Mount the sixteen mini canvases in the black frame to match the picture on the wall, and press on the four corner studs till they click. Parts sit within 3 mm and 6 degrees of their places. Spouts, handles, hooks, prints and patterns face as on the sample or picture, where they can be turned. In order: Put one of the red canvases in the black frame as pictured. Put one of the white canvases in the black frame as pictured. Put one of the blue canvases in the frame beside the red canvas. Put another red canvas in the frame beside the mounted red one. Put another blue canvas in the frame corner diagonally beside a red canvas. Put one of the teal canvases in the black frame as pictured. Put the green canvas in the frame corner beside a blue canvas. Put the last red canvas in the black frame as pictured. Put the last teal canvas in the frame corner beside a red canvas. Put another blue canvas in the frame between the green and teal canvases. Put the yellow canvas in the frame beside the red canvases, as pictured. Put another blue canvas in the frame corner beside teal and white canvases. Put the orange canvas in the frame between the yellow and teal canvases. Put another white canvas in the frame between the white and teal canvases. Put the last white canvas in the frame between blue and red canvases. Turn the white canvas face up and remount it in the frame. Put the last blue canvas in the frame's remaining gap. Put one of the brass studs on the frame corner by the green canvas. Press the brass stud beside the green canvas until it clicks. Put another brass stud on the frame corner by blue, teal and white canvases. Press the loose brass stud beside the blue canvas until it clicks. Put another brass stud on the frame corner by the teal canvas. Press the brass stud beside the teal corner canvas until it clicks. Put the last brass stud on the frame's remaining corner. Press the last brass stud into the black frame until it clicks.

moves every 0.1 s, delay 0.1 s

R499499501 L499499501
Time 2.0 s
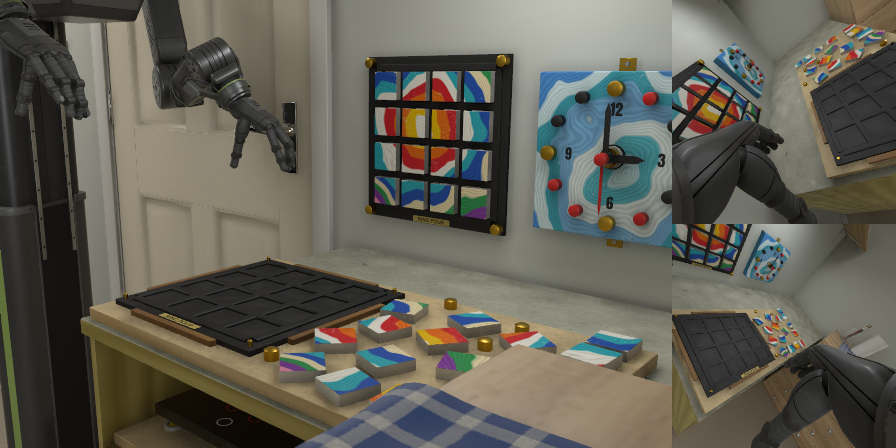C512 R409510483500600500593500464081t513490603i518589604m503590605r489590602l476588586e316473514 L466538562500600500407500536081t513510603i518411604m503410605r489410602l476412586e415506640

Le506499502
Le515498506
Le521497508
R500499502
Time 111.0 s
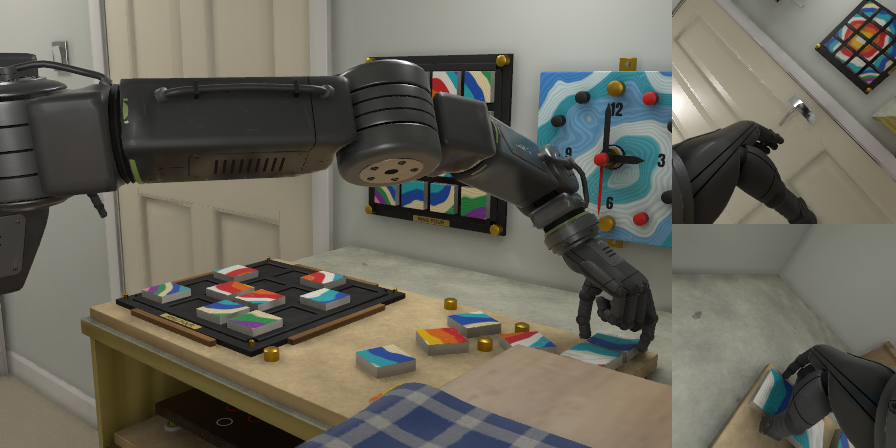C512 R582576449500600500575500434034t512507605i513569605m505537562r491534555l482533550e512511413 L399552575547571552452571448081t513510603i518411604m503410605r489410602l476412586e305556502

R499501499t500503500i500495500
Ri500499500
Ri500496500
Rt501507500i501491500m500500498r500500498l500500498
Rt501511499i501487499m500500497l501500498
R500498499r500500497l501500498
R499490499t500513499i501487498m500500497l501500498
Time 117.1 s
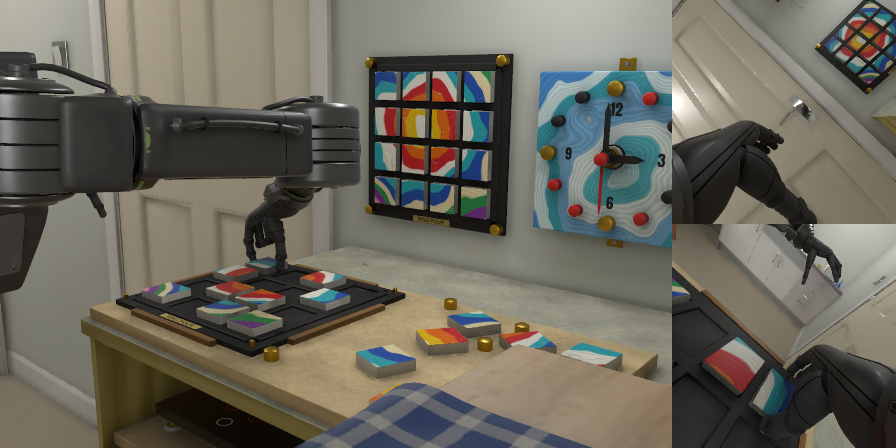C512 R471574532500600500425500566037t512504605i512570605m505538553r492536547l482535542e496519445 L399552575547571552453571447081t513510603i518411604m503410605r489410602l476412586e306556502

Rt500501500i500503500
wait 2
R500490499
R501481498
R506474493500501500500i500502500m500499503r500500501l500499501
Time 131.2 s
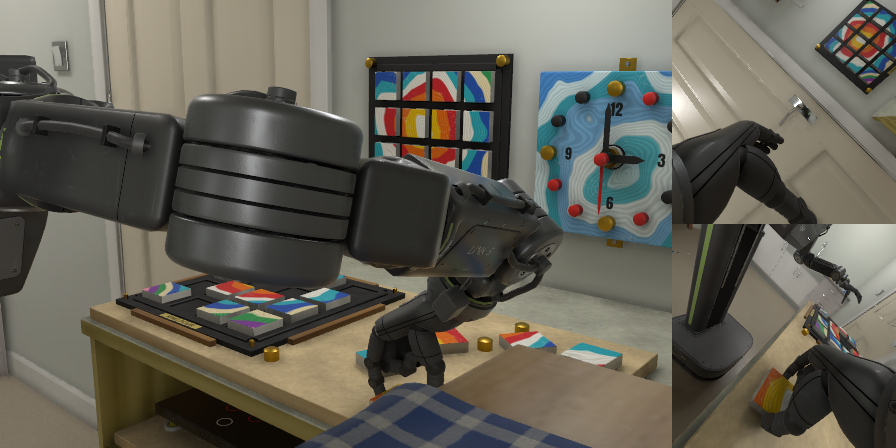C512 R518576412500600500424500565030t513509604i513567605m506537560r492533553l483533548e492514344 L400552575547571552452571448081t513510603i518411604m503410605r489410602l476412586e306556502

R498480501500501500500r500500498
R495471508500504500500m500500497r500500498l500500498
R491467517500509500500
R485470531500515500500m500500497r500500498l500500498
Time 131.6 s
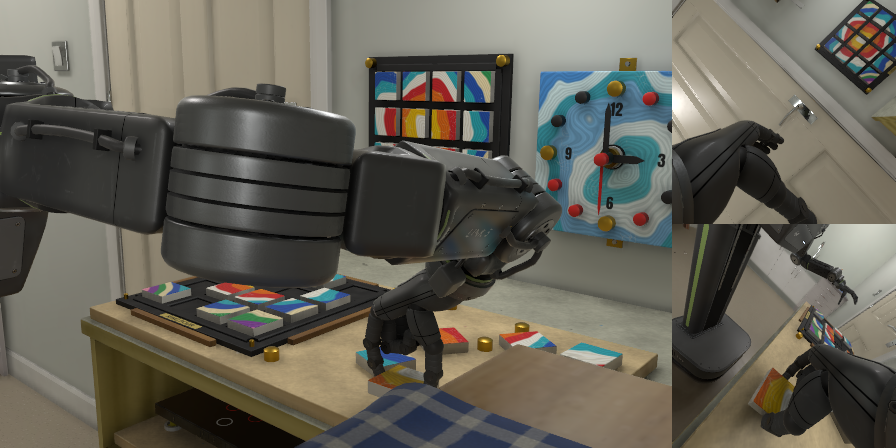C512 R516569414500600500427500568030t513509605i513567605m506537556r492533551l482533546e491513343 L400552575547571552452571448081t513510603i518411604m503410605r489410602l476412586e306556502

R480476543500521500500
R475485554501525500500
R472492561501529500500m500501498r500501498l500501499
R469496565501531500500
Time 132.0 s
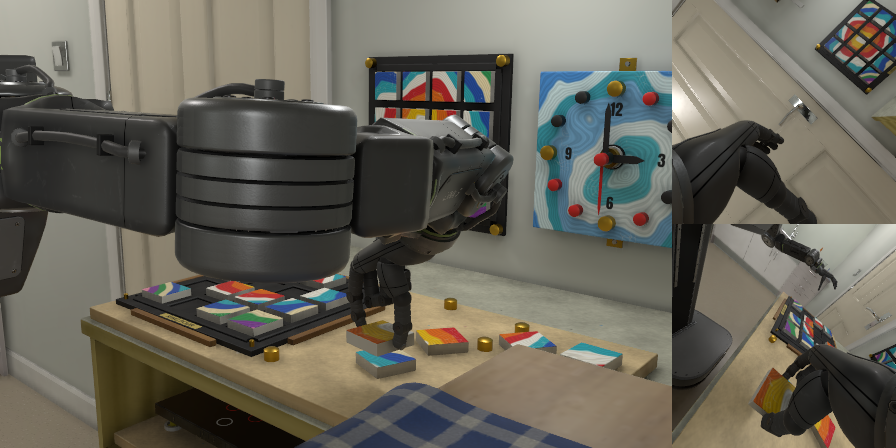C512 R511563427500600499442501582030t513509605i513567605m506537554r492533549l482533545e493513344 L399552575547571552452571447081t513510603i518411604m503410605r489410602l476412586e306556502

R468498566501531500500
R468498567502531500500e527500534
R468499568503531500500r500501499l500501499e530498543
R467498568503532500500e532497553
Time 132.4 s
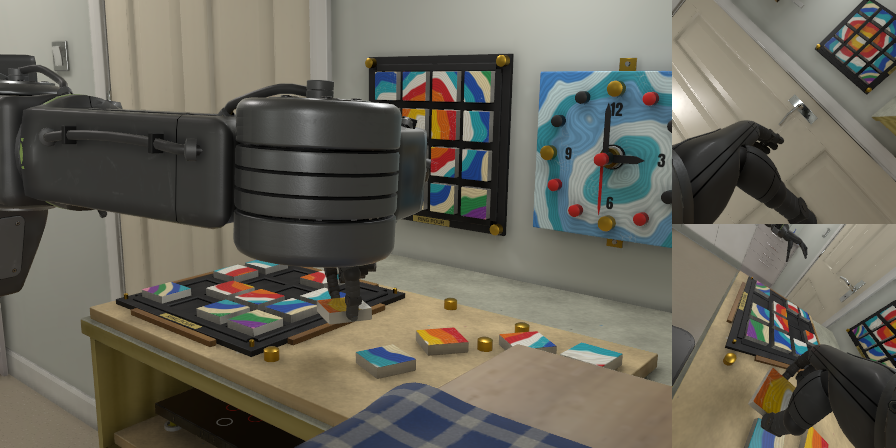C512 R501563450500600498477502597031t513509605i513567605m506538553r492534548l482534544e501513355 L399552575547571553452571448081t513510603i518411604m503410605r489410602l476412586e306556502

R467498568503532500500e532497564
R468498568502532500500e531497575
R468498568502532499500t501514499r499501500
R468499568502532499500
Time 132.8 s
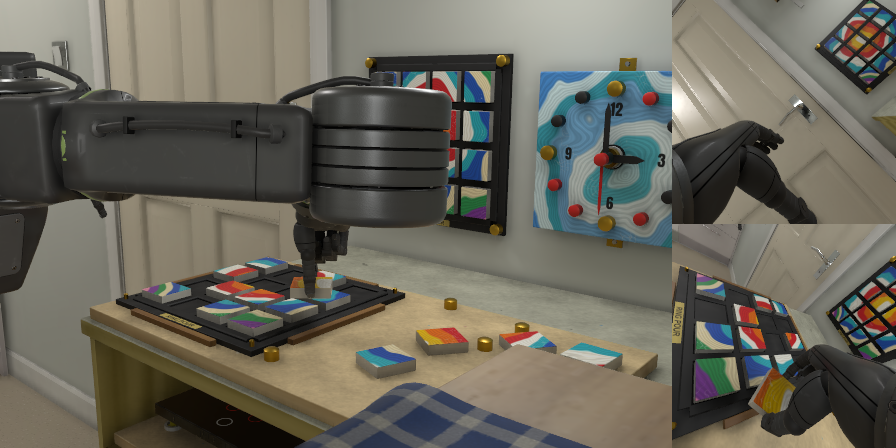C512 R491563471500600498512502599030t513509605i513567605m506538553r492535547l482535543e511512377 L399552575547571552452571447081t513510603i518411604m503410605r489410602l476412586e306556502

R468499568502532499500
R468499568502532499500e500496602 Le499500500
R468500567502532499500e490485602
R471503561502529499500e480477595
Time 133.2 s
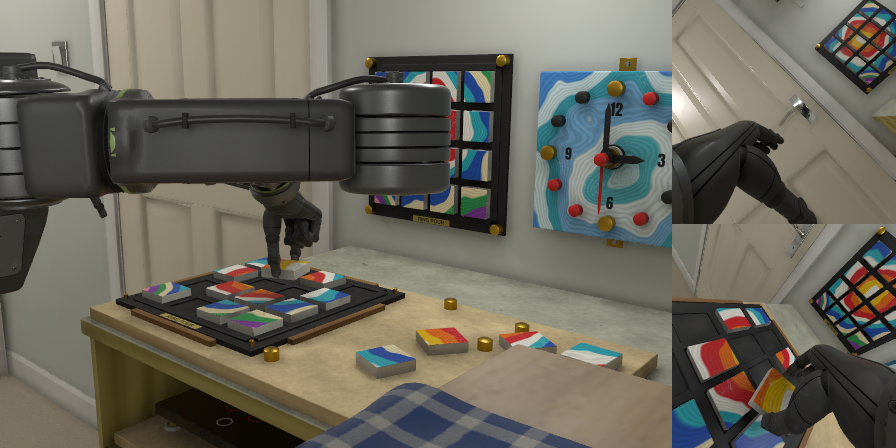C512 R481563492499600499545502589030t513509605i513567605m506538553r491536547l482535543e513511408 L399552575547571553452571447081t513510603i518411604m503410605r489410602l476412586e306556502

R474508553501526499500e475475582
R481515541501520499500e474480565
R487519528501514499500e477486548
R493515516501508499500e486492527
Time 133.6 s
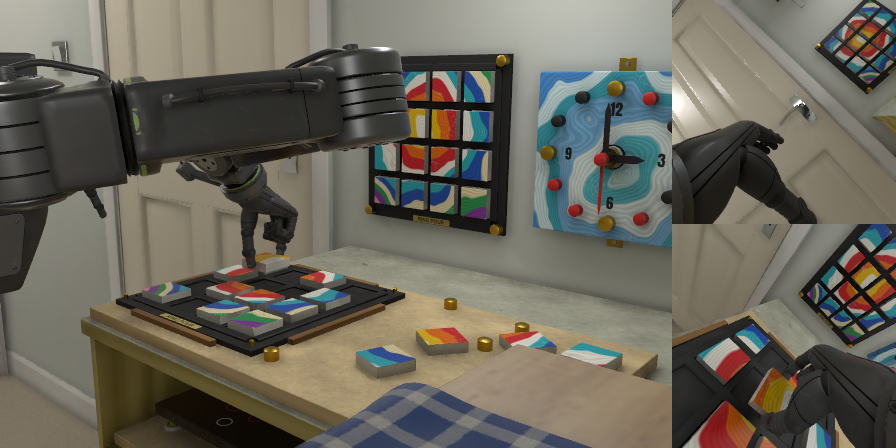C512 R474567507499600499565501576030t513509605i513567605m506538553r491536547l482535543e505505431 L399552575547571552453571447081t513510603i518411604m503410605r489410602l476412586e306556502

hold
hold
hold
hold
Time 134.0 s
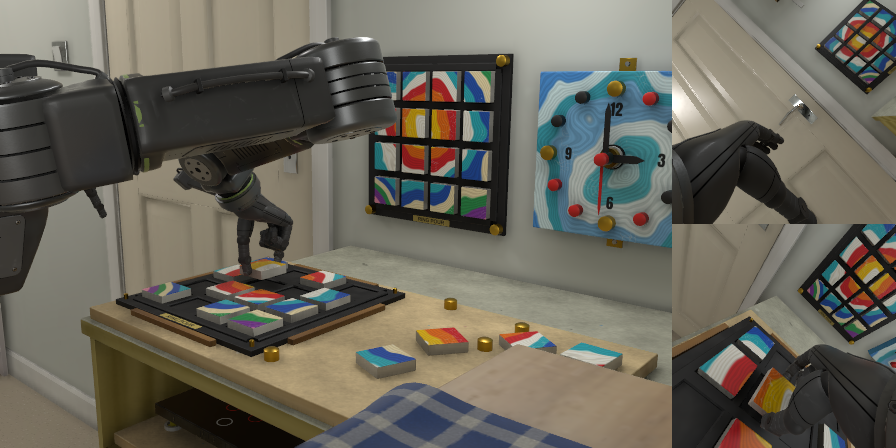C512 R473569509500600500567500574030t513509605i513567605m506538553r491536547l482535543e503504434 L399552575547571552453571447081t513510603i518411604m503410605r489410602l476412586e305556502

R500507499e498497503
R500514500e496494506
R500515500e494494509
R500512499t501510499i501490499e495494507
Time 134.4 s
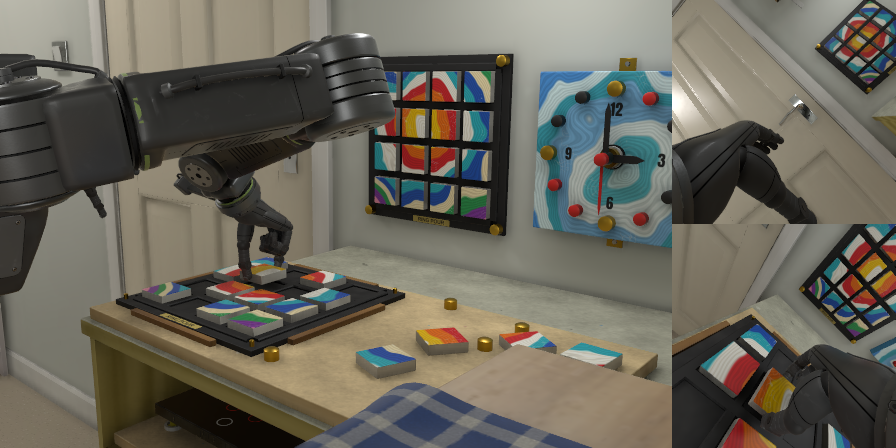C512 R473572510500600500567500574030t513509605i513567605m506538553r491536547l482535543e502502436 L399552575547571552453571447081t513510603i518411604m503410605r489410602l476412586e306556502

R500507499t500503500i500497500
Rt500499500i500501500
Rt500499500i500501500
Rt500499500i500502500
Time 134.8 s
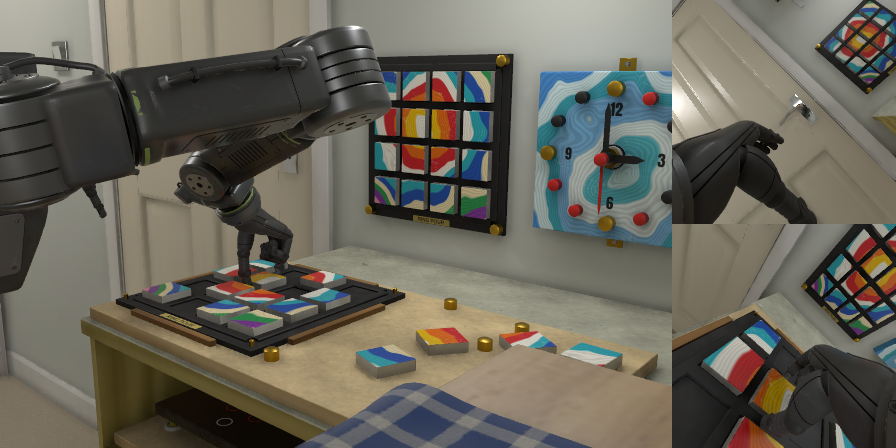C512 R473574510500600500567500574033t513507605i512568605m506538553r491536547l482535543e501501437 L399552575547571552453571447081t513510603i518411604m503410605r489410602l476412586e306556502

Rt500498500i500503500
hold
Rt500498500
Ri500502500
Ri500502500
Ri500502500
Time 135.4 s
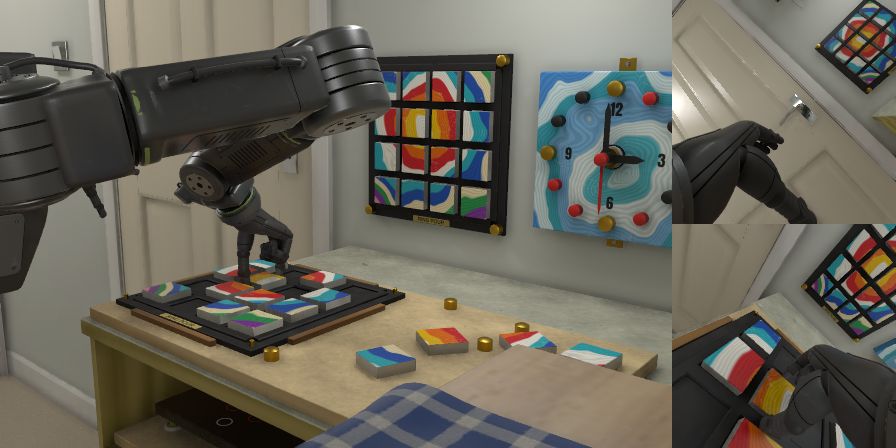C512 R473574510500600500567500574036t513506605i512571605m506538553r491536547l482535543e501501437 L399552575547571552453571447081t513510603i518411604m503410605r489410602l476412586e306556502

Rt500498500i500502500
hold
R500498498
R500488498e499488498
R501477497e496475497
R506472492i500499500e499471490
R513475485500502500500t500498500i500503500m500499503r500499502l500500501e504476482
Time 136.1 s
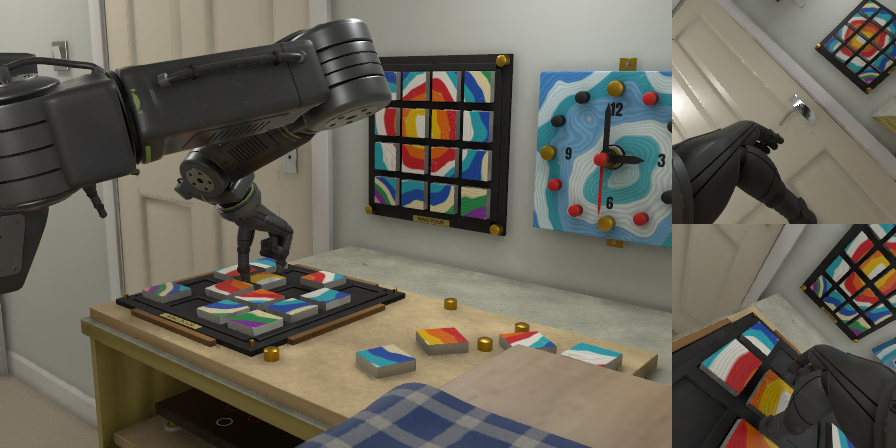C512 R473570509500600500567500574038t513505605i512572605m506538553r491536547l482535543e501496436 L399552575547571552453571447081t513510603i518411604m503410605r489410602l476412586e306556502

R525481474500504500500t500499500m500500505r500499503l500499503e512484469
R535487464500505500500i500502500m500500506e517491458
R544492455500506500500m500500505r500499505l501498504e520495447
R549495450500507500500m500499504l500500503
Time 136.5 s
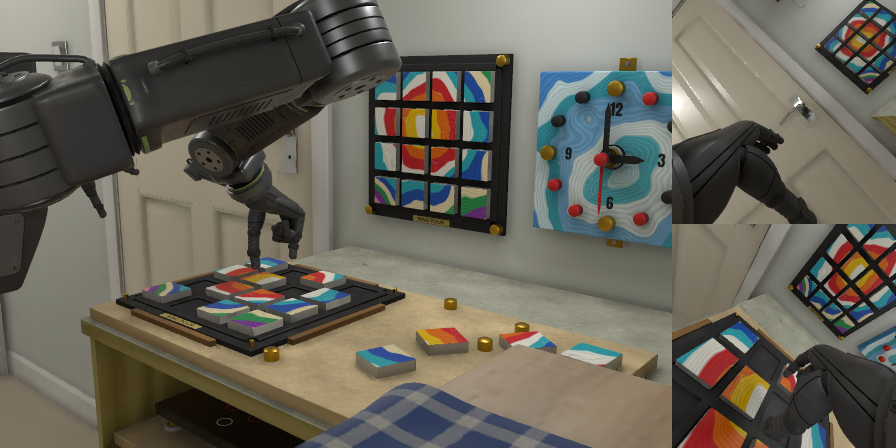C512 R481564502500600500570500571040t513504605i512574605m506537558r491534550l481534546e506492424 L399552575547571552453571447081t513510603i518411604m503410605r489410602l476412586e306556502

R551498447500508500500t500501500m500500503r500500504
R552499446499508500500r500500502l500500501
R552500446499508500500e509507432
R552500446499508500500r500500501l501500501e504509433
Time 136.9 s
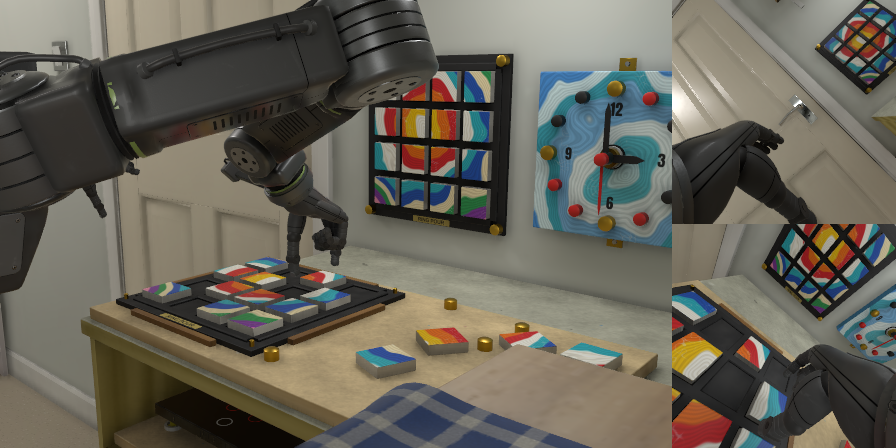C512 R498563485500600500576500565039t513504605i512574605m506537562r491534555l481534549e511493402 L399552575547571552453571448081t513510603i518411604m503410605r489410602l476412586e306556502

R552500447500508499500l501500501e500513433
R551500446500508499500e496520434
R552500446500508500500l500499501e492524436
R552500446499508500500e489528439
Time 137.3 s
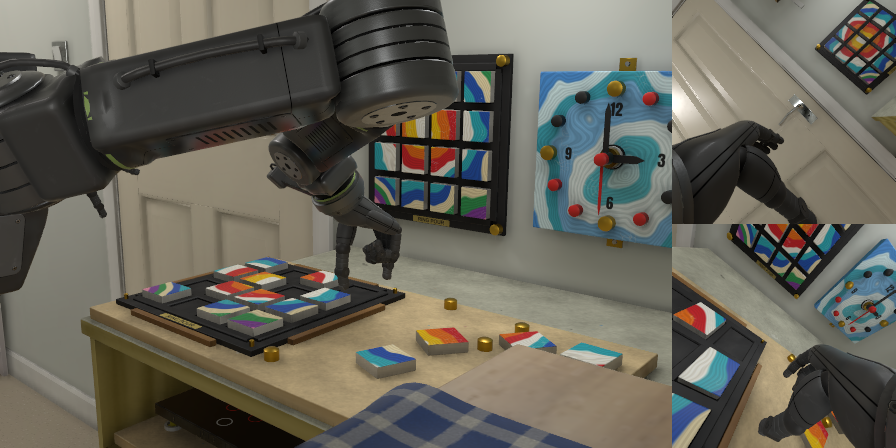C512 R514563469500600500581500559039t513504605i512574605m506537562r491534556l482533550e511499381 L399552575547571552452571448081t513510603i518411604m503410605r489410602l476412586e306556502

R552500446499508500500e485527443
R552500446499508499500
R552500446500509499500
R552499446500509499500
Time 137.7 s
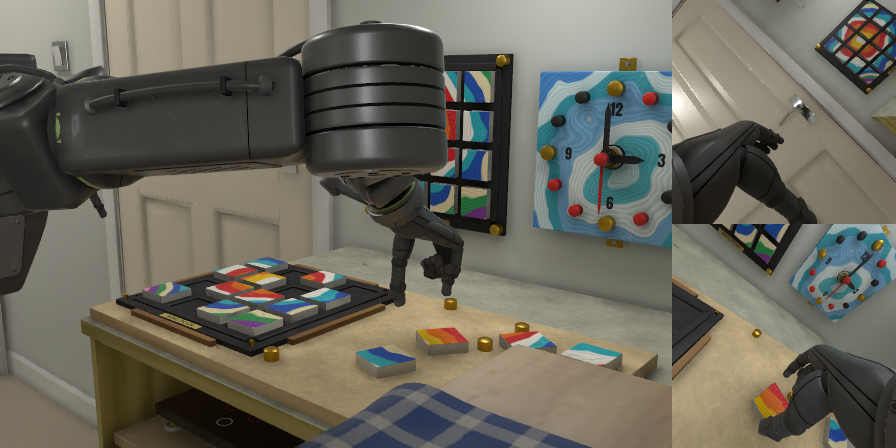C512 R531564452500600500586500552039t513504605i512574605m506537562r491534556l482533550e506507363 L399552575547571552452571447081t513510603i518411604m503410605r489410602l476412586e305556502

R552499446500508500500
R551500447500508500500
R547505451499507499500
R541510457499507499500
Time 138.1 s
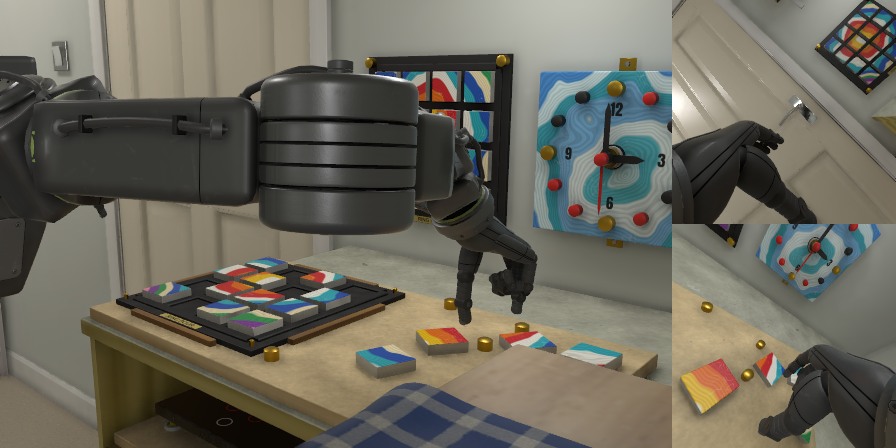C512 R548564436499600500590501544039t513504605i512574605m506537562r491534556l482533550e500512354 L399552575547571552452571448081t513510603i518411604m503410605r489410602l476412586e305556502

R531517466
R522521476500504499500
R512517486
R506510493
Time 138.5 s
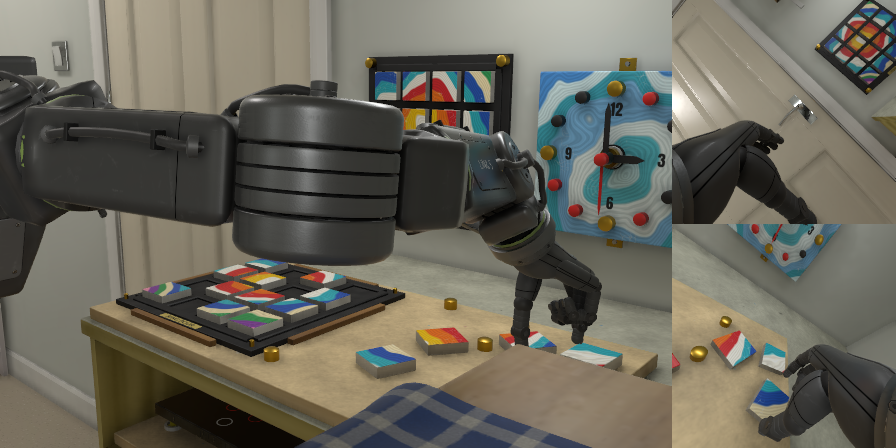C512 R558569425500600500592500539039t513504605i512574605m506537562r491534556l482533550e499514351 L400552575547571552452571448081t513510603i518411604m503410605r489410602l476412586e306556503

hold
R500501499
hold
hold
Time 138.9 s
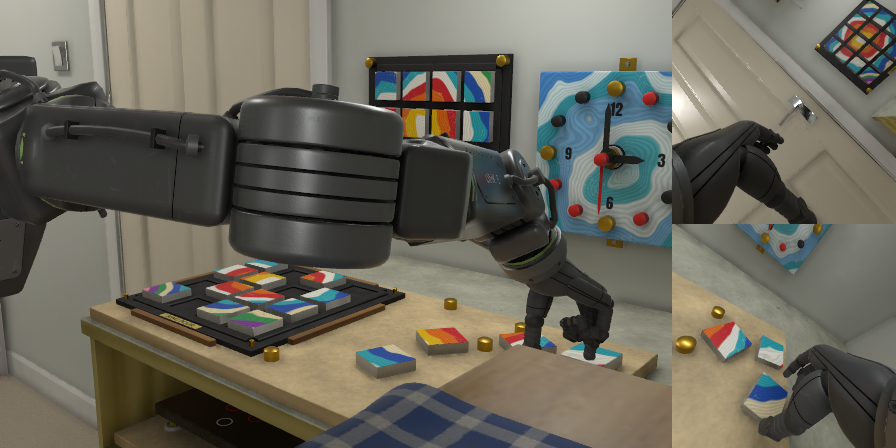C512 R559571424500600500593500538039t513504605i512574605m506537562r491534556l482533550e499514351 L399552575547571552452571448081t513510603i518411604m503410605r489410602l476412586e306556503

hold
hold
R499499500
R498498500
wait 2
R499499500
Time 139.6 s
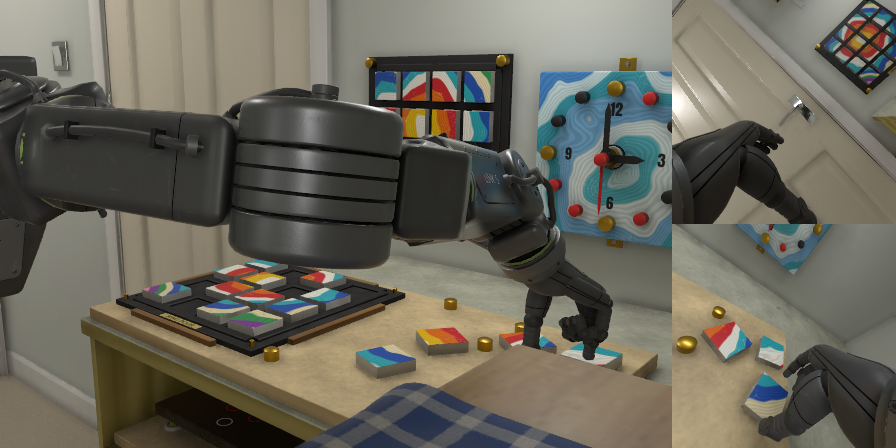C512 R559571425500600500593500538039t513504605i512574605m506537562r491534556l482533550e499514351 L399552575547571552452571448081t513510603i518411604m503410605r489410602l476412586e306556502

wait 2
R500506500
R500512501
R500514501
R499512500t500501500i500497500
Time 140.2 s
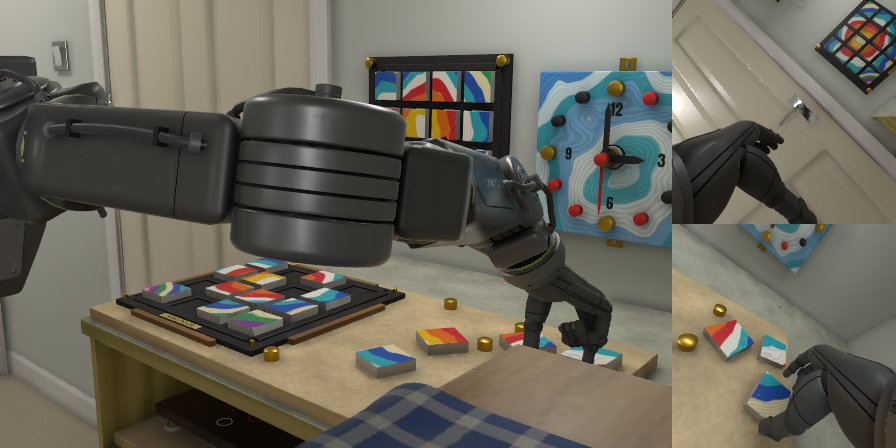C512 R559573425500600500593500538039t513504605i512574605m506537562r491534556l482533550e499514352 L399552575547571552452571448081t513510603i518411604m503410605r489410602l476412586e306556503

R499508500t500503500i500494500
R499505499
Rt500503500i500495500
Rt500503500i500495500
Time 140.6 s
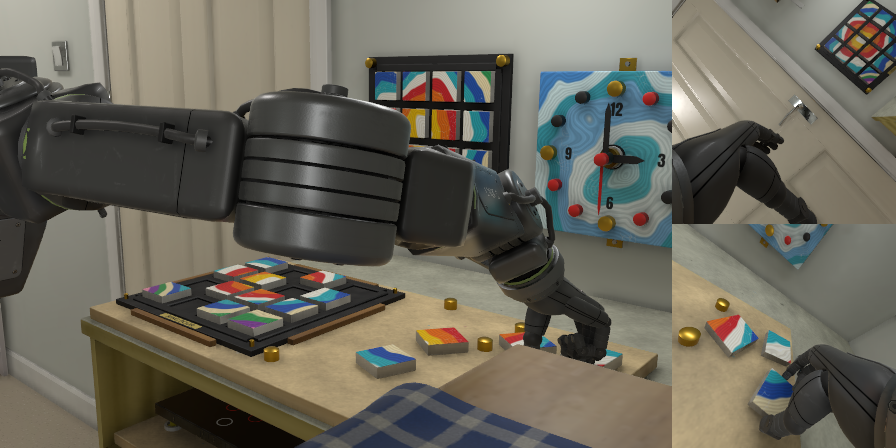C512 R559576425500600500593500538033t513507605i512568605m506537562r491534556l482533550e500514353 L399552575547571552452571448081t513510603i518411604m503410605r489410602l476412586e306556503

R499500500i500495500
Ri501497500
Rt500507500i501492500m500500498r500500498l501500498
Rt501512499i502488498m500500497
R499498500t501511499i501488498r500500497l501500498
R499490500t501513499i501487498m500500497l501500498
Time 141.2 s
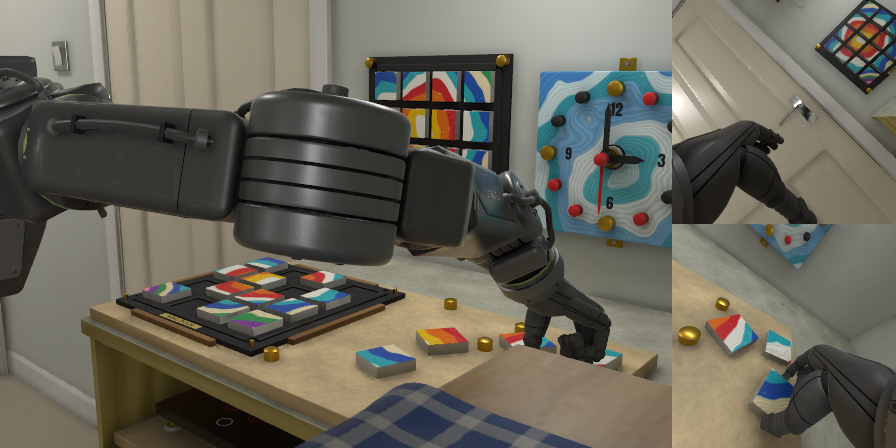C512 R559576425500600500593500538031t513508605i513566605m506537559r492534554l482533548e500514353 L399552575547571552452571448081t513510603i518411604m503410605r489410602l476412586e306556502

R498480501500499500500r500500498
R494470506500494500500m500500497r500500498l500500498
R489466514500488500500r500500498l500500498
R480469526500479500500
